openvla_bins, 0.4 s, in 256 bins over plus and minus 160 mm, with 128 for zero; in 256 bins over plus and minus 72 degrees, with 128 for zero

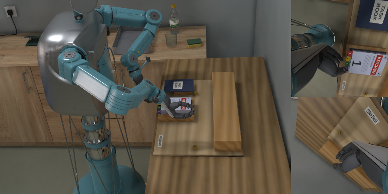R 202 56 1803, 99 -2 -14, 10 81 58, 17, tips 15 31 124, 21 63 125, 4 63 125. L 35 2 2049, 66 69 -28, 24 -55 -80, 23, tips 15 -28 124, 21 -66 125, 5 -67 125. Base. Camera 2138, -10 -81 -58

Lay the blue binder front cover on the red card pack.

128 128 128 128 128 128 45 128 128 128 128 128 128 128 128 128 147 93 185 136 115 132 64 128 128 128 128 128 128 128 128 128 128 128 128
